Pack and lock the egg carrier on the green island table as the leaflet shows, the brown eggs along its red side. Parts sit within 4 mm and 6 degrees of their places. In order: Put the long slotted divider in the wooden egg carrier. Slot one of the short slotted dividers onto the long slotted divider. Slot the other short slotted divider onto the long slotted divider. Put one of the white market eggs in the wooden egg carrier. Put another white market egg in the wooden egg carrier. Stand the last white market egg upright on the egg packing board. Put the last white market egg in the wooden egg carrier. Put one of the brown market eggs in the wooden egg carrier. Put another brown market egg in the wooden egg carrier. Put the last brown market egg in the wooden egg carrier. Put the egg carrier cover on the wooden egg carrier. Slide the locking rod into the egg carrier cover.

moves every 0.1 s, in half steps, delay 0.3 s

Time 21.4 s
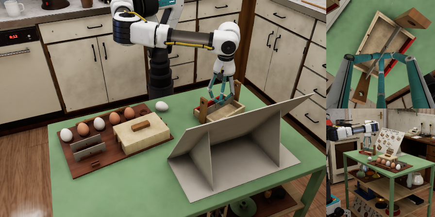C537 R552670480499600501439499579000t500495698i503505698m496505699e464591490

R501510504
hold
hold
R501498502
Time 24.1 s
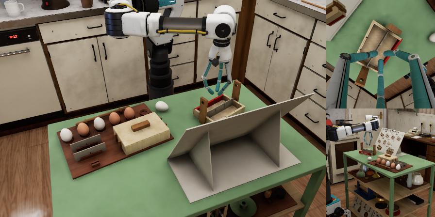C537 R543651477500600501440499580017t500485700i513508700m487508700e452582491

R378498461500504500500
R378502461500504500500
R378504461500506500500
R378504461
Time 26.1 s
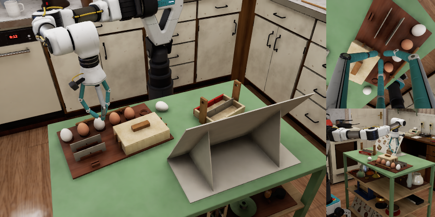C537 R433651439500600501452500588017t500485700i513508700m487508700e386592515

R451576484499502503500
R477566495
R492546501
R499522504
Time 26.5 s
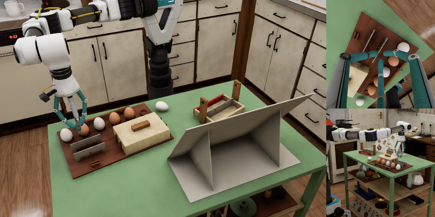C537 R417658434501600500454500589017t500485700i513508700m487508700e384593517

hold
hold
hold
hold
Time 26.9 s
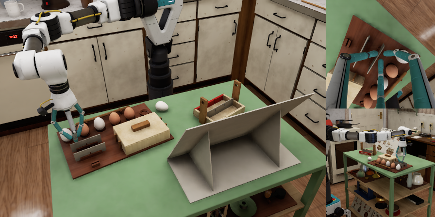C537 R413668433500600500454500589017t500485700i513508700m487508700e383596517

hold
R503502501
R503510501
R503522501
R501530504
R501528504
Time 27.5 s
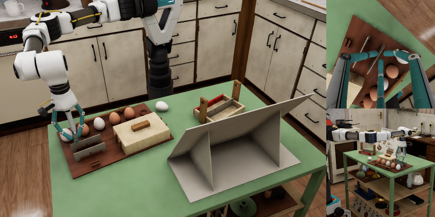C537 R413668433500600500454500589017t500485700i513508700m487508700e383596517

R501522504
hold
hold
hold
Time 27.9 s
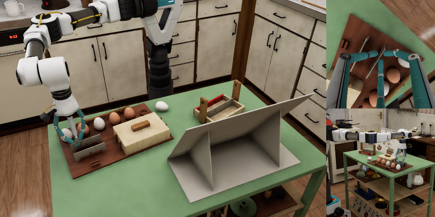C537 R414674433499600500454500589017t500485700i513508700m487508700e383597517

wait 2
Rt500503500i497498500m502498500
Rt500506500i495497500m504497500
Rt500506500i495497500m504497500
Rt500506500i495497500m504497500
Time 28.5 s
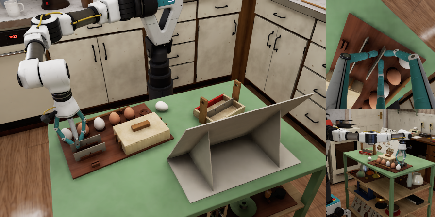C537 R414675433500600500454500589016t500485700i512508700m487508700e383598517

Rt500502500i495497500m504497500
Ri495496500m501500500
Rt500513495i488491494m513492494
Rt500524490i475484485m526485486
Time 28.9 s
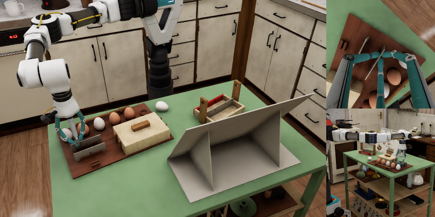C537 R414675433500600500454500589005t500492700i507505700m492505700e383598517

Rt500531485i465478477m535479479
R501486504i466478478
R503472503t500530486
R508444504500498500500t500529486
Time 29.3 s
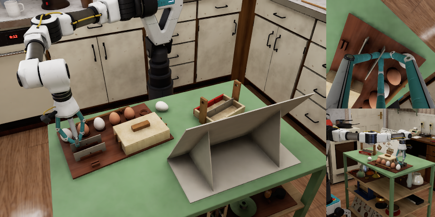C537 R414675433500600500454500589000t500494699i503504699m495504698e383598517

R519424507500494500500
R549420516500484500500
R579430525500472500500e515476487
R607448531500462500500
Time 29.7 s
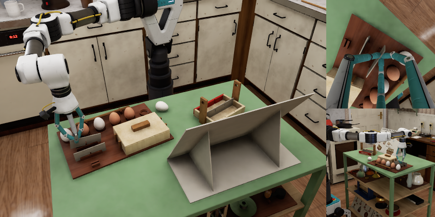C537 R414669433500600500453500588000t500495698i502504699m496504698e383597517

R618462534500458500500
R622472534502456499500
R622474534502456499500
R624474534500456500500
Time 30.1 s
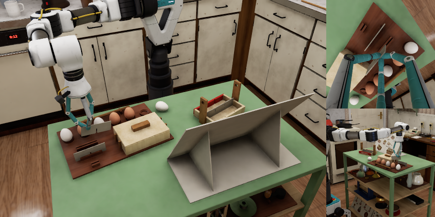C537 R428658436500600499438500579000t500495698i502505699m496504698e385593516

R625474536500456500500
R624474538500456500500e552480465
R623476536502456499500
R622474534501456497500
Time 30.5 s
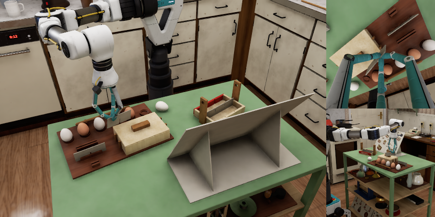C537 R453653443499600499417500556000t500495698i502505699m496504698e394590509

R623476536499456498500
R623476536500456500500
R623474536500456500500
R624474534499456498500
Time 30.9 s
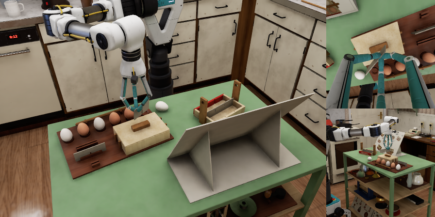C537 R473649448500600500406500535000t500495698i502505699m496504698e402587504

R624474534499456498500e583480471
R622474534499456498500
R623474536500456500500
R623476536500456500500
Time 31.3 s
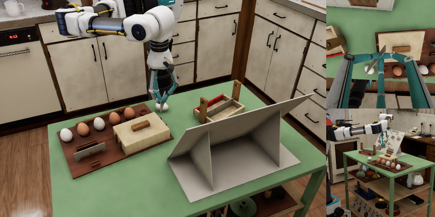C537 R495645454500600500400500508000t500495698i502505699m496504698e415585497

R625476536500456500500
R622478534499456498500
R623484536499456498500
R620502535499458498500
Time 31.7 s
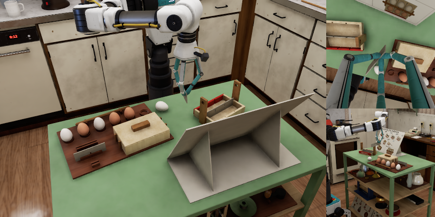C537 R517641460499600500402499480000t500495698i502505699m496504698e433581493

R615524532499460498500
R595558526500466500500
R572586521500474500500e560538497
R543598516497484499500
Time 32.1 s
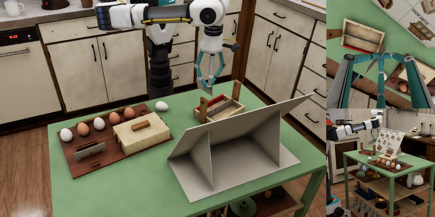C537 R539640466500600500411500455000t500495698i502505699m496504698e452579491

R522594510497490499500
R508570506
R503548503
R501524504
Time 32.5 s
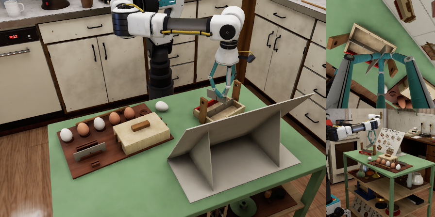C537 R551657469500600500419500441000t500495698i502505699m496504698e464587491

hold
hold
hold
hold
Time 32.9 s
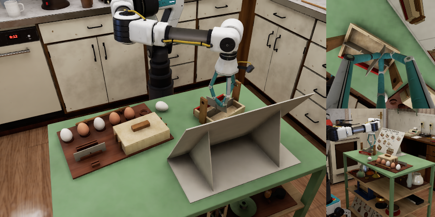C537 R551664469500600500420500441000t500495698i502505699m496505698e465590490

R504502499506500504500
R506506498514500510500
R508512498518498515500
R508512498518498515500
R504510501
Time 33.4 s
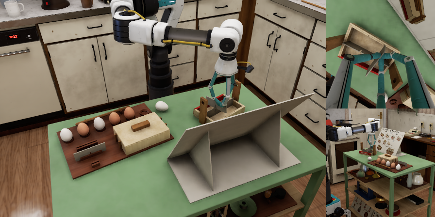C537 R551664469499600500420500441000t500495698i502505699m496505698e465590490

R501508502506500504500
R499508503
R501508502
R501506504
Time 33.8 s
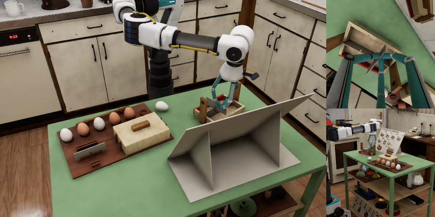C537 R552666469491599511420499440000t500495698i502505699m496505698e474593492

R501506504
hold
hold
hold
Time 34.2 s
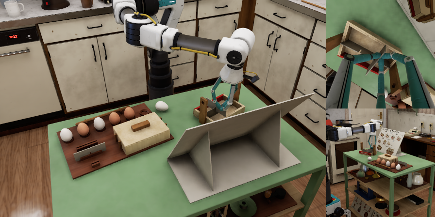C537 R552668469490599511420499440000t500495698i502505699m496505698e475594492

R501494502
R501488502
R501482502
R501478504
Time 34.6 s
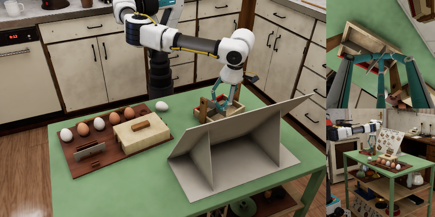C537 R552668469490599511420499440000t500495698i502505699m496505698e475594492

hold
hold
hold
R501502502506496506500
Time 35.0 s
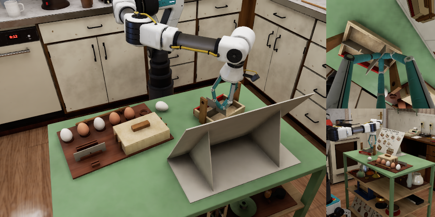C537 R552666469490599511420499440000t500495698i502505699m496505698e475593492

R502508499514494510500
R502510499511494509500
R503508501
R499502503
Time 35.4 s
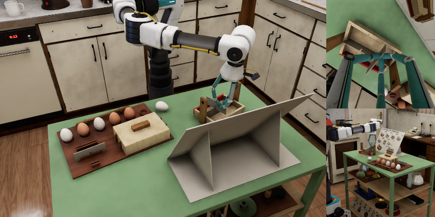C537 R552666469489599512420499439000t500495698i502505699m496505698e476593492

R499504504
R501506502
R501506502
hold
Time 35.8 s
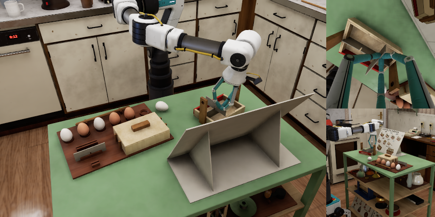C537 R552667469485597517422499437000t500495698i502505699m496505698e480595494

hold
hold
R499494504
R499490504
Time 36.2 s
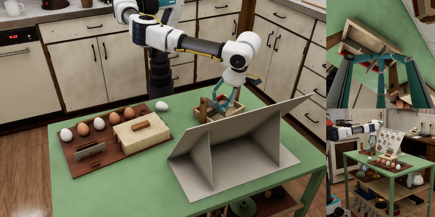C537 R552668469485597517422499437000t500495698i502505699m496505698e480595494

R501488504
R501488502
R501490502
hold
hold
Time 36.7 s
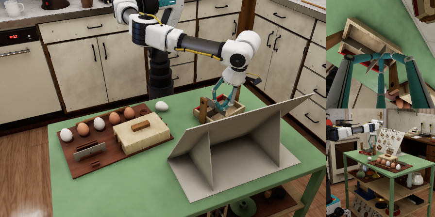C537 R551668469485597517422499437000t500495698i502505699m496505698e480595493

hold
R501498504500498500500
R502500506498498501500
hold
R501502504498498501500
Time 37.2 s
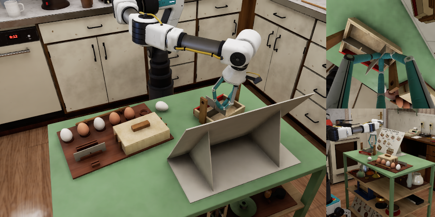C537 R551667469485597517422499437000t500495698i502505699m496505698e480594494

R501504502
hold
R501506504
R501506504
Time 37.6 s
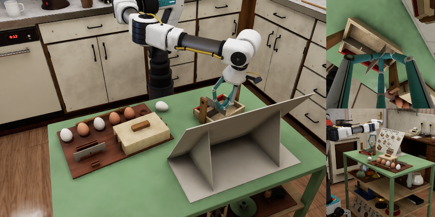C537 R552667469485598516423498436000t500495698i502505699m496505698e480594494

hold
hold
hold
R499504504
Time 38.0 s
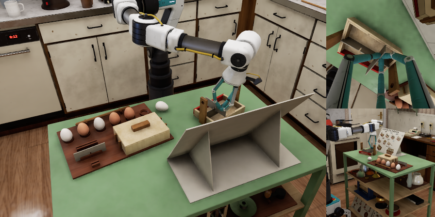C537 R552668469485598516423498436000t500495698i502505699m496505698e481595494

R499510504
R499518503
R499522503
R501522502
R501516502
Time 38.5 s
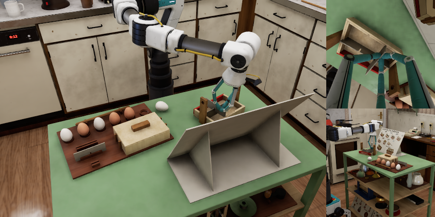C537 R552670469485598516423498436000t500495698i502505699m496505698e480596493

R501508502
hold
hold
hold
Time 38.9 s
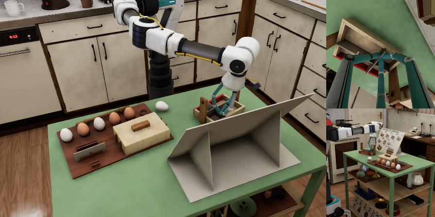C537 R551674469485598516423498436000t500495698i502505699m496505698e480598493

R501498504t500515494i482488490m518489491
Rt500499500i500500501m500500501
Ri501500500m499500500
Rt500499500i501500500m499500500
Rt500499500i501500499m499500499
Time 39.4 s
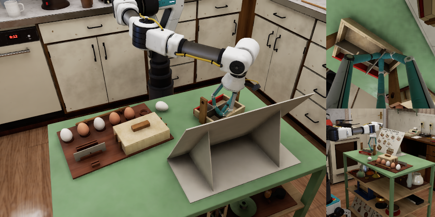C537 R551674469485598516423498436000t500495698i503505699m495505699e480598493

Rt500498499i502501499m499501499
Rt500493500i508503499m496502500
Ri509502500m495501501
Rt500497501i506500500
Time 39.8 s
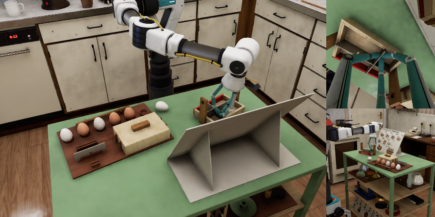C537 R552674469485598516423498436004t500492699i505507700m493506699e480598493

Ri503499501
R501492502t500500501m499500500
R501482502i503499501
R499460503500502500500
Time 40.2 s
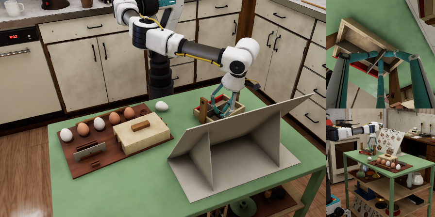C537 R551674469485598516423498436015t500486699i511508699m488507700e480598493

R496432501i501500500
R487408498498506501500i499500500
R473392494498510501500
R451392486497518503500
